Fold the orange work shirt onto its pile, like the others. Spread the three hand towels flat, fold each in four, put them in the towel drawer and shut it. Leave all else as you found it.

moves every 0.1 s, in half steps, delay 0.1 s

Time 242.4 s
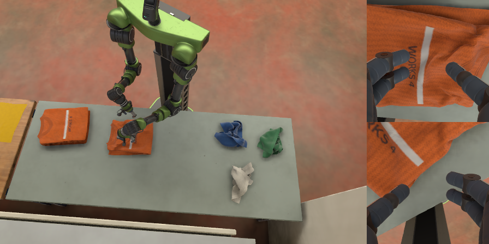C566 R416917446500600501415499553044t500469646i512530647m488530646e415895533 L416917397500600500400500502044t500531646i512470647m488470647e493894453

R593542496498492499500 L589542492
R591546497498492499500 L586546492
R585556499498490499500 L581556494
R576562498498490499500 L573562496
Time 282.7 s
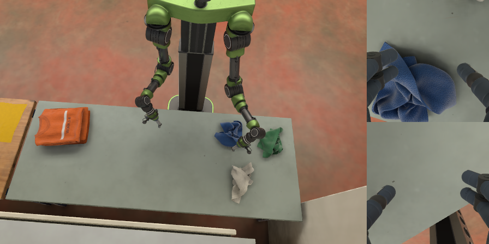C566 R456916431500600499423500563080t500451646i512548647m488548647e475875521 L608924389500600500408500461068t500543646i512458647m488458647e592871476

L561538551500476500500t500495500i500505500m500505500
L556546549501478498500t500495500i500505500m500505500
L546552546501478498500t500495500i500505500m500505500
L531552535501482498500t500494499m500504499
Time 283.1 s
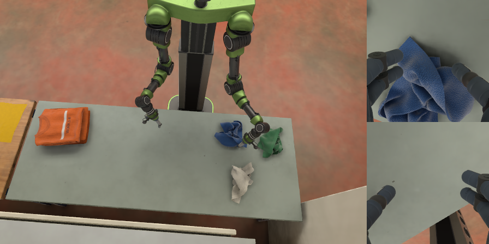C566 R456916431500600499423500563080t500451646i512548647m488548647e475875521 L619931397500600500414500449056t500537646i512464647m488464647e592873483

L519544524498486499500t500486497i500510498m500510498
L508528511t500499500i500501500m500501500
hold
L499502502t500507501
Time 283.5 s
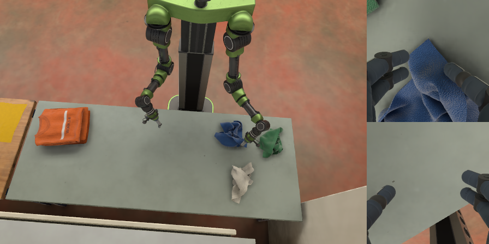C566 R456916431500600499423500563080t500451646i512548647m488548647e475875521 L622939401500600500419500442042t500529645i512470646m488470646e592873485

hold
hold
L498516504
L498534504
